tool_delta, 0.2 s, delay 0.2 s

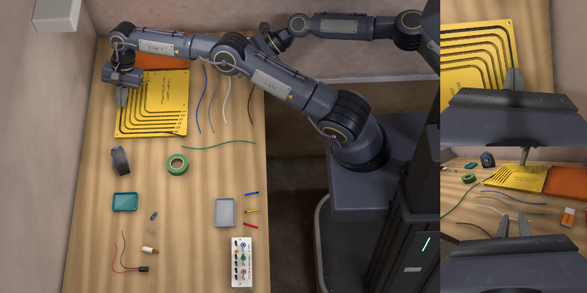R -60 1477 1155, -83 44 -35, -40 0 92, 20. L -411 1488 1069, -19 93 -32, -96 -12 24, 1. Camera 2368, -7 85 52, 100 8 0

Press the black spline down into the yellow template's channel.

R500500500501500500500 L491501497497520522499
